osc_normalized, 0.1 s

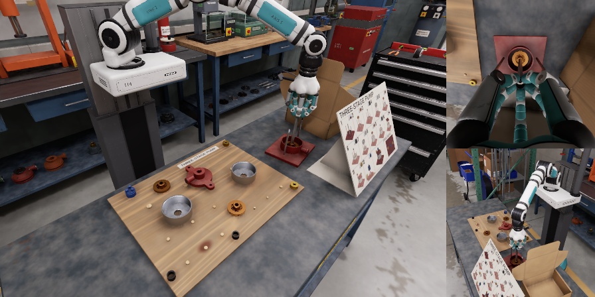R 622 405 183, -1 0 -100, 70 71 -1, 15, tips 0 -15 147, 14 -4 146, 8 12 147, -9 13 146, -16 -5 147. Base. Camera 1030 -377 609, -59 56 -59, 68 73 1

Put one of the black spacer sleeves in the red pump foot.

[0.000, 0.000, -0.030, 0.000, 0.000, 0.000, 1.00, 0.000, 0.000, 0.000, 0.000, 0.000, 0.000, 0.000, 0.000, 0.000, 0.000, 0.000, 0.000, 0.000, 0.000, 0.000, 0.000, 0.000, 0.000]
